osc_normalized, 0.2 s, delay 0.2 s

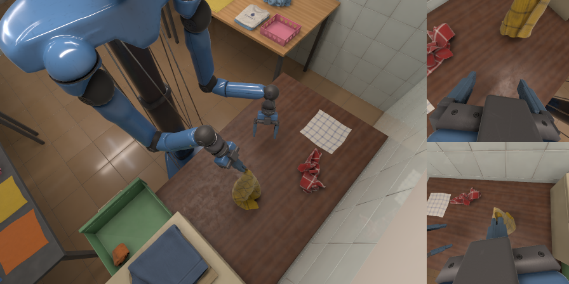R 519 -7 383, 63 20 -75, 30 -95 0, 2. L 447 256 203, 34 -45 -83, -80 -60 0, 94. Base. Camera 686 -232 1232, -35 24 -90, 70 71 -8

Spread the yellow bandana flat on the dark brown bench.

[-0.030, 0.133, 0.089, 0.013, -0.036, 0.022, 0.90, -0.105, 0.044, -0.033, -0.045, -0.035, -0.018, -0.99, 0.000, 0.000, 0.000]
